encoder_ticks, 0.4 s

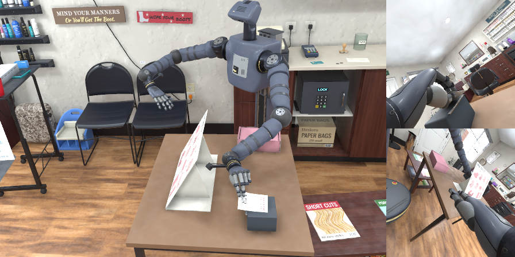R joints 61 59 -67 85 122 -75 -80, 504 -258 915, -1 17 -98, -9 98 17, 30, tips 60 102 75, 27 142 98, 4 151 104, -17 137 105, -41 116 92. L joints 52 46 -72 57 -27 -78 114, 654 618 910, 36 77 -53, -22 -48 -85, 0, tips 15 -41 123, 23 -52 124, 6 -53 125, -10 -43 56, -22 -42 51. Torso joints 691. Base. Camera 1363 1427 1828, -46 -73 -49, -82 56 -6
2746,2717,1291,3014,3434,1200,1140,30,60,102,75,27,142,98,4,151,104,-17,137,105,-41,116,92,2640,2577,1231,2693,1741,1165,3349,0,15,-41,123,23,-52,124,6,-53,125,-10,-43,56,-22,-42,51,691,0,0,2048

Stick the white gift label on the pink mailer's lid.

2745,2696,1289,3042,3419,1205,1157,30,55,104,74,26,143,97,4,153,102,-18,145,97,-40,123,85,2618,2661,1248,2878,1757,1088,3301,0,15,-48,121,22,-49,123,6,-49,122,-10,-42,56,-21,-42,51,691,0,0,2048
